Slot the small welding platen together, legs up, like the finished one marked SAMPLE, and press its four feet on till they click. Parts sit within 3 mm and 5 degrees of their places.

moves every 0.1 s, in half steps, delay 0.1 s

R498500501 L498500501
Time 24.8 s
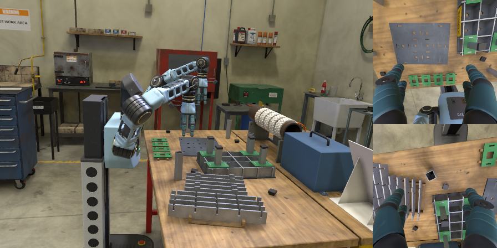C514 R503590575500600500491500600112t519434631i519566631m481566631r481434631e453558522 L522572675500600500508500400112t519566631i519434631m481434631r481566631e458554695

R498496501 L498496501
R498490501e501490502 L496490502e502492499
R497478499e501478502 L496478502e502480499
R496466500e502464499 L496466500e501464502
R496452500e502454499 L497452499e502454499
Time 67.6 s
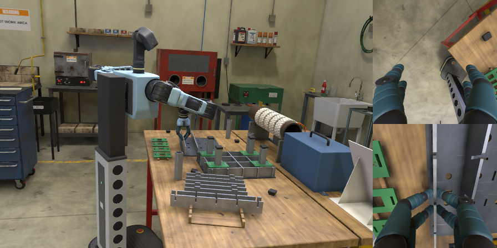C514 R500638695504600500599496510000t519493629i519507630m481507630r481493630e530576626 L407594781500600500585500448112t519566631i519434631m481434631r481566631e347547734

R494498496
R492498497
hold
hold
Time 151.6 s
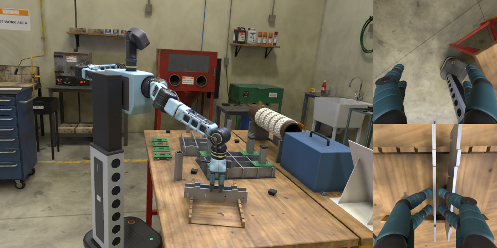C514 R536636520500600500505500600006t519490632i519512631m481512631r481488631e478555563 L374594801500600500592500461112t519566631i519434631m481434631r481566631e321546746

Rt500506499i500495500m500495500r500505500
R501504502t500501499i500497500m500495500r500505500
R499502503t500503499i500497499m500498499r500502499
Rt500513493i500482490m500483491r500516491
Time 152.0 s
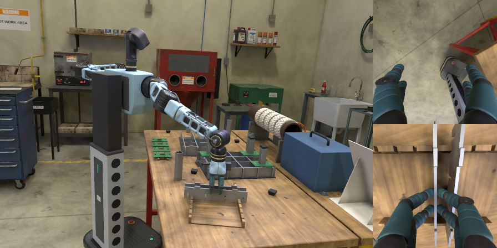C514 R536638520500600500505500600002t519492632i519510632m481510632r481492632e479557563 L374594801500600500592500461112t519566631i519434631m481434631r481566631e321546746

Rt500523487i500468479m500469480r500530480
Rt500529481i500461469m500461469r500538470
Rm500462470r500536471
Rt500527482
R500496500
R500480500
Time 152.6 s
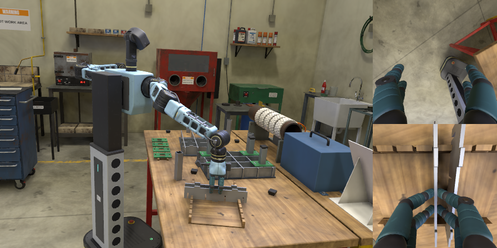C514 R536638520500600500505500600000t518494630i519508631m481508631r481494630e478557563 L374594801500600500592500461112t519566631i519434631m481434631r481566631e321546746

R501460502
R501426506
R498400514500500500500
R499380536
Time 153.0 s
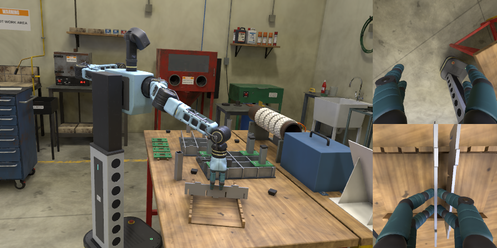C514 R537631520500600500505500600000t519494630i519508631m481508631r481494630e477554563 L374594800500600500592500461112t519566631i519434631m481434631r481566631e321546746

R501378562500498500500
R505392593
R505412617
R506428632503498501500
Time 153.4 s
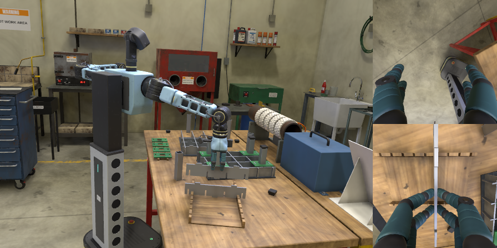C514 R537614530500600499504501600000t519494630i519508631m481508631r481494630e470544562 L374594800500600500592500461112t519566631i519434631m481434631r481566631e321546746

R505436640503496501500
R506440641
R504442642
R503442640503498501500
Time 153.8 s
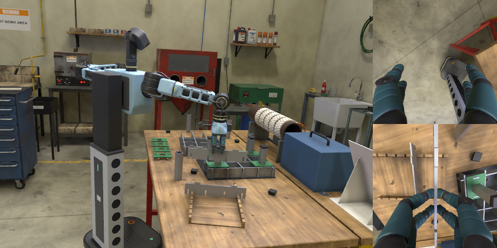C514 R538604552500600499503501600000t519494630i519508631m481508631r481494630e464537563 L374594800500600500592500461112t519566631i519434631m481434631r481566631e321546746

R501442641504498500500
R499446642504496500500
R500450644
R498464648503496501500
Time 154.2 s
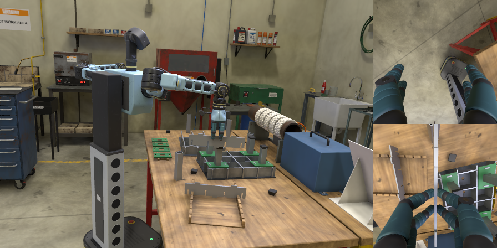C514 R539595574500600500501500600000t519494630i519508631m481508631r481494630e463533564 L374594801500600500592500461112t519566631i519434631m481434631r481566631e321546746

R498476648
R497488650t500526483i500461469m500462469r500535472
R495494651503498501500
R495496651504496500500
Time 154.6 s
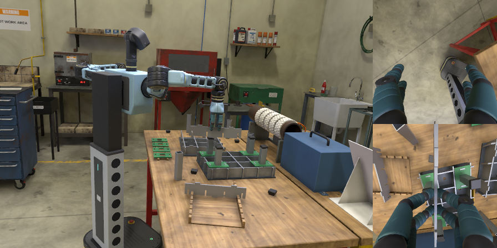C514 R539592601500600500500500600000t519494630i519508631m481508631r481494630e471531565 L374594801500600500592500461112t519566631i519434631m481434631r481566631e321546746

R493498652
R492498650
R490498651502496499500e610536527
R489504649e620548538
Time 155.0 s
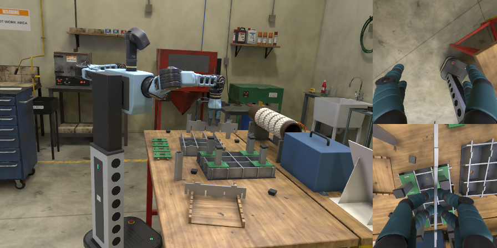C514 R538592622500600500498500600000t519494630i519508631m481508631r481494630e482532567 L374594801500600500592500461112t519566631i519434631m481434631r481566631e321546746

R488510650
R487518648504498500500
R485524649504498500500
R484530647504496500500
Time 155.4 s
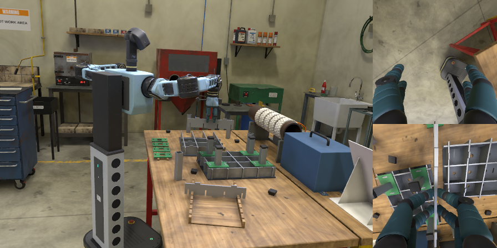C514 R536594645500600500497500600000t519494630i519508631m481508631r481494630e502540574 L374594801500600500592500461112t519566631i519434631m481434631r481566631e321546746

R483532646
R482532644
R481532645502498499500
R479530645
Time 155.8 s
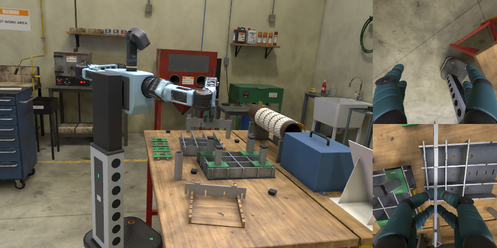C514 R534600672499600501495499600000t519494630i519508631m481508631r481494630e523561597 L374594801500600500592500461112t519566631i519434631m481434631r481566631e321546746

R479530645502496499500
R476530645e528552642
R475532643504496498500e516540639
R475532643e506528637
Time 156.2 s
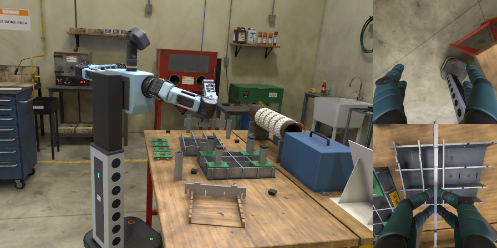C514 R532605692499600501494499600000t519494630i519508631m481508631r481494630e528569615 L374594801500600500592500461112t519566631i519434631m481434631r481566631e321546746

R475532643504496498500
R475530643
R474530641t500525484i500461468
R475532634504496498500
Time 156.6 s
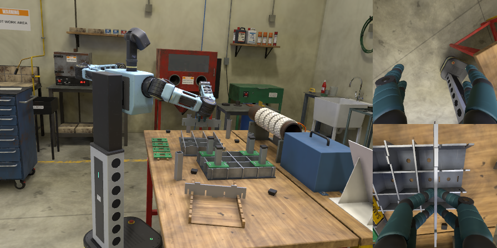C514 R528611715499600501492499600000t519494630i519508631m481508631r481494630e529574637 L374594801500600500592500461112t519566631i519434631m481434631r481566631e321546746

R477534622
R481540594
R486546562
R493544532
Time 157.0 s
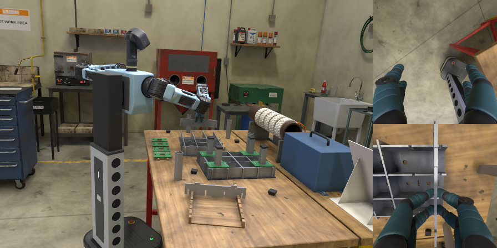C514 R524618735499600501491499600000t519494630i519508631m481508631r481494630e523575656 L374594801500600500592500461112t519566631i519434631m481434631r481566631e321546745

R498536514
R502522504
hold
hold
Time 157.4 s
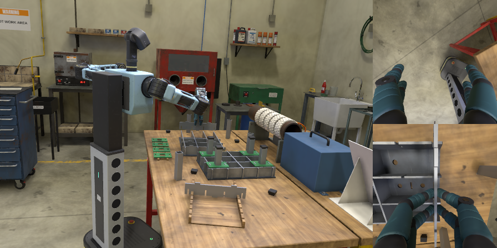C514 R524624738499600502491498600000t519494630i519508631m481508630r481494630e520577660 L374594801500600500592500461112t519566631i519434631m481434631r481566631e321546745

hold
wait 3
R499494494
hold
R499494494
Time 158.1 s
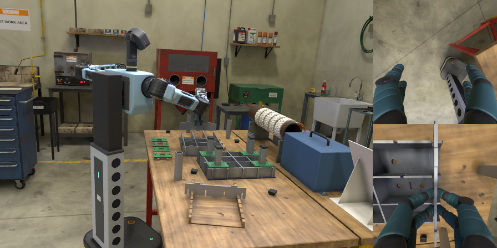C514 R524624738500600502490498600000t519494630i519508631m481508630r481494630e521577660 L374594801500600500592500461112t519566631i519434631m481434631r481566631e321546745

hold
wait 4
R499504494501500497500
R501512493504498494500
R501518493
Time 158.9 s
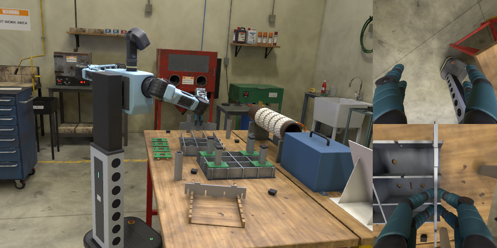C514 R524625737500600503490497600000t519494630i519508631m481508630r481494630e521577660 L374594801500600500592500461112t519566631i519434631m481434631r481566631e321546745

R499520494
R500522496
R500526496
R501528497
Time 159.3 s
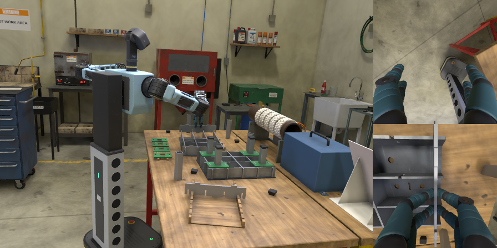C514 R524629737502600504490496599000t519494630i519508631m481508631r481494630e521579658 L374594801500600500592500461112t519566631i519434631m481434631r481566631e321546745

R499528498
R499526498t500525485m500462468
R500524496
R500524496
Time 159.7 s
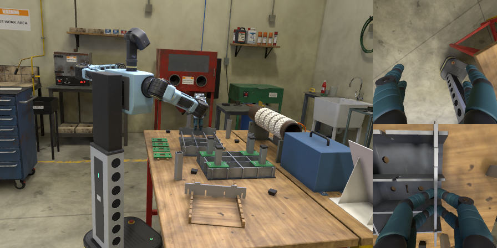C514 R524634737502600504490497599000t519494630i519508631m481508630r481494630e519581658 L374594801500600500592500461112t519566631i519434631m481434631r481566631e321546745

R500526496
R500522496
R500518496
R500512496
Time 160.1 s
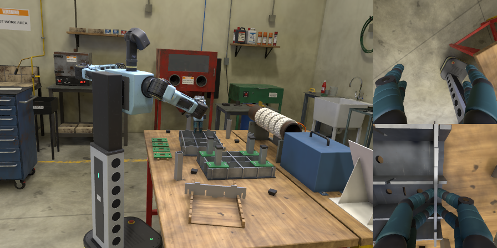C514 R524638737502600504490496599000t519494630i519508631m481508630r481494630e519582658 L374594801500600500592500461112t519566631i519434631m481434631r481566631e321546745

R500508496
hold
hold
hold
Rt500513494i500477487m500478487r500520489
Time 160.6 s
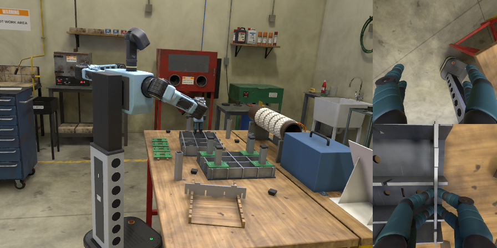C514 R524640737502600504490496599000t519494630i519509631m481508630r481494630e518583658 L374594801500600500592500461112t519566631i519434631m481434631r481566631e321546745

Rt500501500i500501500m500501500r500501500
Rt500498500i500502500m500502500r500498500
R498498496t500496500i500504500m500504500r500496500
R498486496t500492500i500505500m500505500r500493500
R498466496t500492500i500506499m500506499r500493500
R500434491i500503500m500503500e516472497
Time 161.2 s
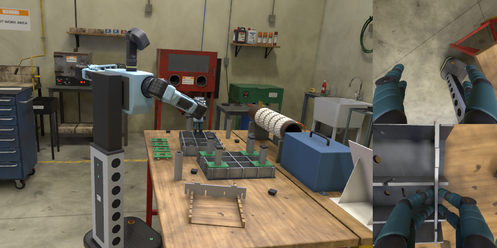C514 R524639737502600504490496599007t519490631i519513631m481513631r481490631e519583658 L374594801500600500592500461112t519566631i519434631m481434631r481566631e321546746

R500412478500502500500t500498500i500501500
R504412443i500499500
R506426406
R509444376498502501500
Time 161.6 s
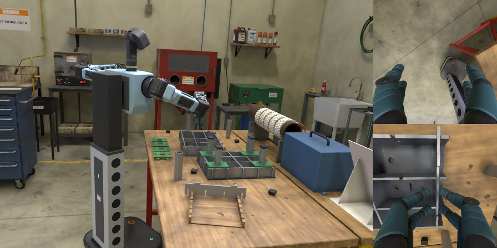C514 R524628734502600504490496599015t519485631i519516631m481516631r481485631e522579655 L374594801500600500592500461112t519566631i519434631m481434631r481566631e321546745

R509456361
R509462356496504502500
R508466354
R509466356496504502500
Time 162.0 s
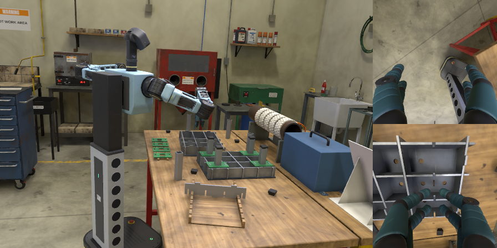C514 R525619714503600505491496600015t519485631i519516631m481516631r481485631e527577636 L374594801500600500592500461112t519566631i519434631m481434631r481566631e321546746

R510466353
R510466353496504502500
R510466353
R508466354
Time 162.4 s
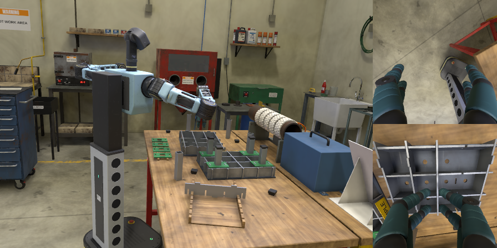C514 R527614691503600504493496600015t519485631i519516631m481516631r481485631e527572614 L374594801500600500592500461112t519566631i519434631m481434631r481566631e321546746

R508466354496502502500
R508466354496504502500
R508464354
R508464354497504504500e389372389
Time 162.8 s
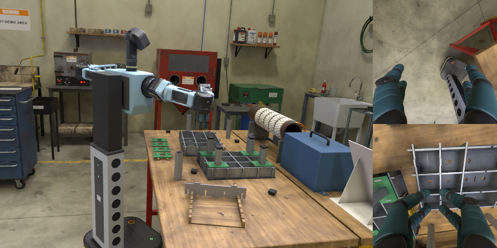C514 R528609669503600503495497600015t519485631i519516631m481516631r481485631e520558591 L374594801500600500592500461112t519566631i519434631m481434631r481566631e321546746

R509464356e375382407
R509466356
R508470354498504501500
R507478353498504501500
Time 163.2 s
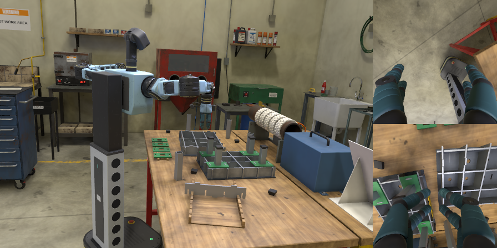C514 R530603646502600502496498600015t519485631i519516631m481516631r481485631e501538574 L374594801500600500592500461112t519566631i519434631m481434631r481566631e321546746

R509486352498504501500
R509494352498504501500
R509498352
R510500353498504501500
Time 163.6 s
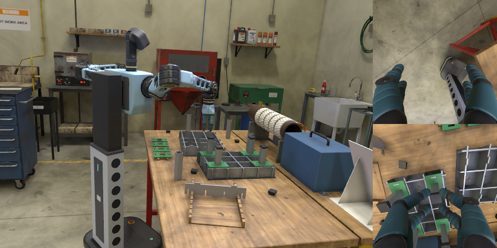C514 R531600623501600502498498600015t519485631i519516631m481516631r481485631e479528568 L374594801500600500592500461112t519566631i519434631m481434631r481566631e321546746

R509502352
R509502352496504502500e440504495
R511504351
R511510353496504500500
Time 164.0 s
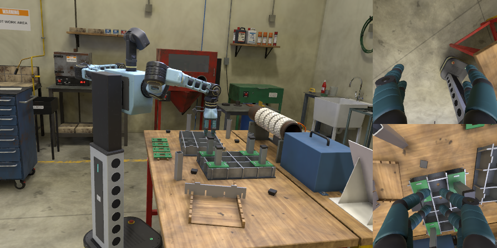C514 R532601599501600503500497600015t519485631i519516631m481516631r481485631e465527566 L374594801500600500592500461112t519566631i519434631m481434631r481566631e321546746

R510520353
R509532356496504500500
R510542358
R509548361
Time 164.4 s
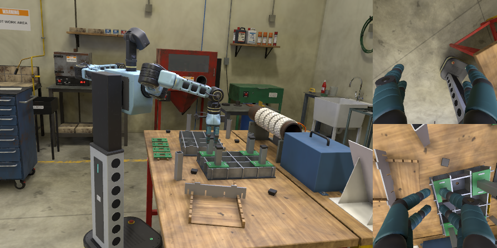C514 R534603576501600502501498600015t519485631i519516631m481516631r481485631e460529566 L374594801500600500592500461112t519566631i519434631m481434631r481566631e321546746

R509552362496502500500
R509554362496502500500
R510554364496504500500
R508554370
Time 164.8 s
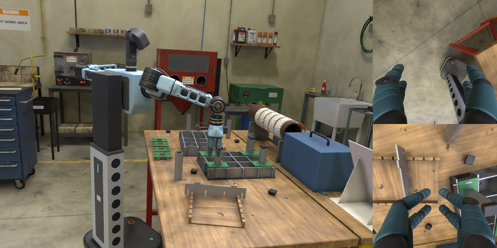C514 R536612551501600502503498600015t519485631i519516631m481516631r481485631e464536564 L374594801500600500592500461112t519566631i519434631m481434631r481566631e321546746

R509554380
R507554404496502500500
R507552430
R505548460
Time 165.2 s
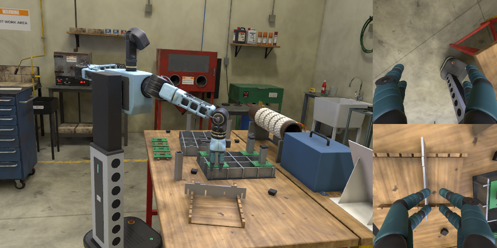C514 R536620534500600502504498600015t519485631i519516631m481516631r481485631e470541563 L374594801500600500592500461112t519566631i519434631m481434631r481566631e321546746

R503540479
R502526490
hold
hold
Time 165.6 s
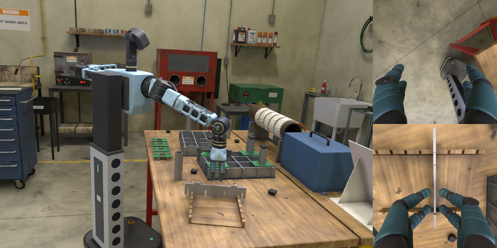C514 R537627529500600501505499600015t519485631i519516631m481516631r481485631e473546563 L374594801500600500592500461112t519566631i519434631m481434631r481566631e321546746

hold
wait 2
R499500503
R500500504
hold
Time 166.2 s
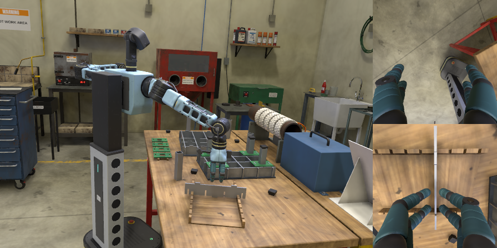C514 R537627529501600500505500600015t519485631i519516631m481516631r481485631e474546563 L374594801500600500592500461112t519566631i519434631m481434631r481566631e321546746

R500500504
hold
hold
hold
hold
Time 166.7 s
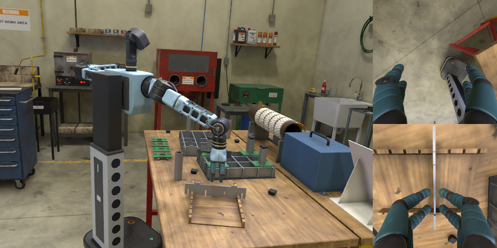C514 R537628529501600500505500600015t519485631i519516631m481516631r481485631e473546563 L374594801500600500592500461112t519566631i519434631m481434631r481566631e321546746

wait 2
R498514501
R497530499501500502500
R497542499
R499544498t500504500i500495500m500495500r500504500
R498540501
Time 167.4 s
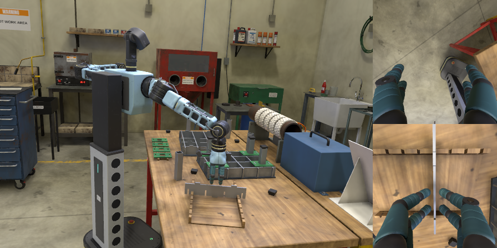C514 R537631529500600500505500600015t519485631i519516631m481516631r481485631e474548563 L374594801500600500592500461112t519566631i519434631m481434631r481566631e321546746

R498534501t500504500
R498522501t500504500i500495500m500495500r500504500
Rt500504500i500495500m500495500r500504500
R501504502t500504500i500495500r500504500
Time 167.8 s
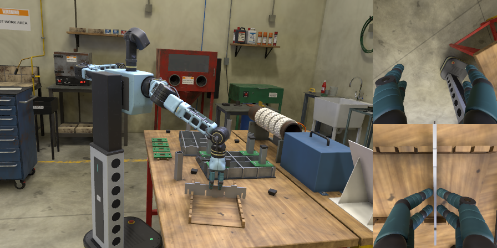C514 R537637529500600501505500600005t519489631i519511631m481511631r481489631e476550563 L374594801500600500592500461112t519566631i519434631m481434631r481566631e321546746

Rt500499500i500501500m500501500r500504500
Rt500510495i500485492m500485492r500514493
Rt500520489i500470481m500470481r500528482
Rt500527483i500461469m500461470r500537471
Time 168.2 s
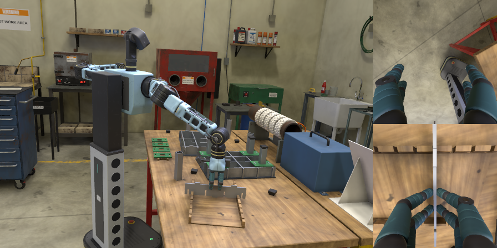C514 R537638529500600500505500600001t519491631i519509631m481509631r481491631e476551563 L374594801500600500592500461112t519566631i519434631m481434631r481566631e321546746

Rt500525484i500462470
Rm500463471
R500496500i500463471
R501480502
R501460506
R498430523
